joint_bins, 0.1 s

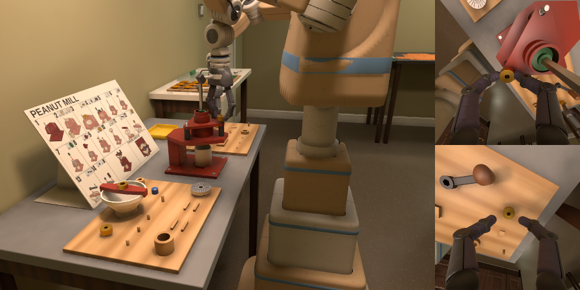R joints 95 40 -131 86 -51 5 -154, 407 -368 65, 1 0 -100, 35 -94 0, 39, tips 0 -28 146, 0 28 147. L joints 113 -12 -117 102 -55 15 -8, 299 13 185, 0 0 -100, 86 -51 0, 21, tips 0 18 145, 0 -19 146. Torso joints 523. Base. Camera 65 969 478, 23 -90 -37, -97 -24 -2

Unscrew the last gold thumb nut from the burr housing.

128 128 128 128 128 128 128 80 128 128 128 128 128 128 123 130 134 126 120 125 168 12 128 128 128 128 128 128 128 128 128 128
